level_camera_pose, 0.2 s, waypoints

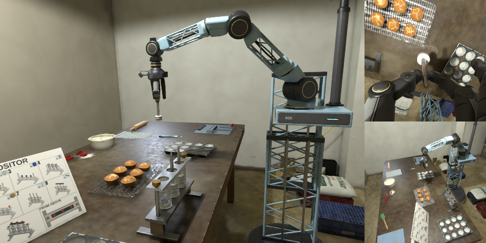R -148 137 1380, 0 100 3, 1 -3 100, 7, tips 0 -17 175, 30 95 176, 0 14 177, -30 94 176. Base. Camera 566, -1 20 98, 100 3 0
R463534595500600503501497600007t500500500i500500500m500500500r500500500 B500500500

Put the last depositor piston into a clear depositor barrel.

R463534595499600503501497600000t500518492i500501500m500472486 B545502562
